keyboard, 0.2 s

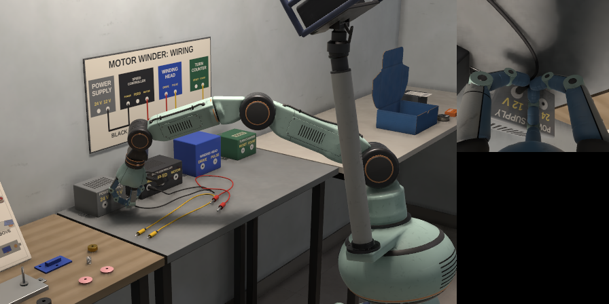R -318 787 1909, -24 95 19, -58 2 -81, 3, tips 0 -14 133, 1 3 132, -9 7 132. Base. Camera 1616, 0 31 95, 100 0 0

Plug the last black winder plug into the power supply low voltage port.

> a3 w2 i4 j5 x3 thumb 0 1 -1 index -1 -1 -1 middle 2 -1 -1
